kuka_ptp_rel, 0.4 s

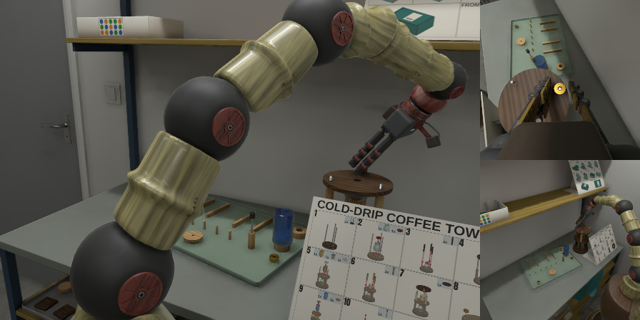R joints 45 34 13 61 36 81 -109, 643 -375 1117, 34 49 -80, 82 -57 0, 39. Torso joints 188. Base. Camera -361 -225 1397, 94 17 -28, 19 -98 2

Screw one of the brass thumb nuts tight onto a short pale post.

PTP_REL {A1 0.15, A2 -3.46, A3 1.57, A4 3.87, A5 1.47, A6 -5.25, A7 3.49}
GRIP(23.8)
